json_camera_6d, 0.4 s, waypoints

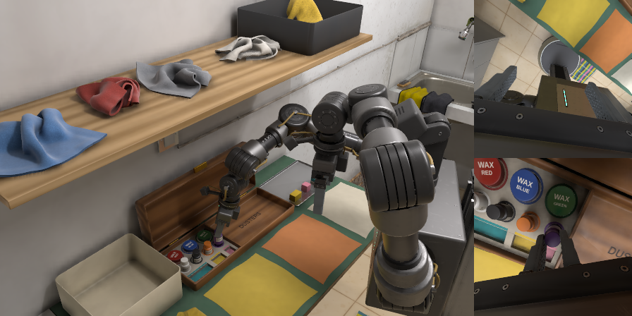R -62 246 1499, -26 81 53, 11 -52 85, 23. L 199 83 1035, 0 85 52, 32 -49 81, 110. Base. Camera 1060, 0 -86 -52
{"right": {"position": [-0.062, 0.246, 1.499], "rotation": [-0.960, -0.276, -0.042, 0.111, -0.515, 0.850], "gripper": 0.023}, "left": {"position": [0.199, 0.083, 1.035], "rotation": [-0.947, -0.167, 0.276, 0.322, -0.491, 0.809], "gripper": 0.110}, "base": [0.000, 0.000, 0.000]}

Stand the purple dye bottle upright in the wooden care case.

{"right": {"position": [-0.062, 0.254, 1.504], "rotation": [-0.960, -0.277, -0.043, 0.110, -0.515, 0.850], "gripper": 0.017}, "left": {"position": [0.200, 0.083, 1.034], "rotation": [-0.950, -0.162, 0.266, 0.312, -0.493, 0.812], "gripper": 0.110}, "base": [0.000, 0.000, 0.001]}
